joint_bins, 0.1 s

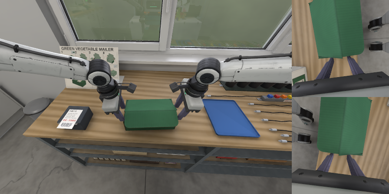R joints 106 42 -113 111 89 -66 -24, 468 -157 121, 17 9 -98, 98 1 17, 55. L joints 114 31 -123 110 94 -57 -13, 461 112 121, 18 -8 -98, -98 -4 -17, 55. Torso joints 330. Base. Head 0 45. Camera 150 0 542, 71 0 -71, 0 -100 0

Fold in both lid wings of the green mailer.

128 133 128 129 129 127 124 110 128 133 127 129 130 126 124 111 128 128 128 128 128 128
